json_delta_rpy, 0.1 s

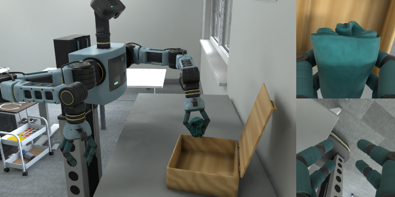R 171 -467 141, 0 0 -100, -70 -71 0, 33, tips 19 -25 131, 19 25 131, -19 24 131, -19 -24 131. L 506 -133 133, 21 -29 -93, -96 -25 -14, 21, tips 19 18 131, 19 -19 131, -19 -19 130, -19 18 131. Base. Camera 651 -1210 639, -29 90 -32, 95 30 -1

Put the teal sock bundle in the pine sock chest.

{"left": {"position": {"x": 3.4, "y": -8.0, "z": 0.3}, "rotation": {"roll": 0.0, "pitch": -0.3, "yaw": -1.3}, "grip": 0.16}}
